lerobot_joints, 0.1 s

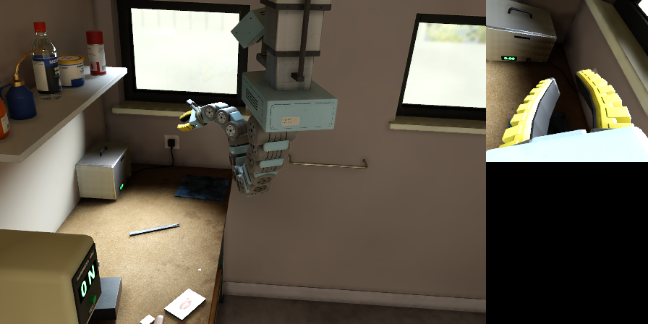R joints -7 12 4 32 40 -33 -49, 723 245 351, 63 61 -47, 74 -31 59, 27. Torso joints 378. Base. Camera -1181 421 1085, 87 -22 -44, -23 -97 4
{"j1.pos": -7.3, "j2.pos": 11.5, "j3.pos": 3.8, "j4.pos": 31.8, "j5.pos": 39.6, "j6.pos": -33.5, "j7.pos": -49.4, "grip.pos": 30, "t1.pos": 378.3, "forward.pos": 0.0, "left.pos": 0.0, "turn_left.pos": 0.0}

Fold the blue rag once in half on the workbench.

{"j1.pos": -7.3, "j2.pos": 10.2, "j3.pos": 7.1, "j4.pos": 31.4, "j5.pos": 39.2, "j6.pos": -31.9, "j7.pos": -52.7, "grip.pos": 29, "t1.pos": 378.4, "forward.pos": -0.1, "left.pos": 0.1, "turn_left.pos": 0.0}
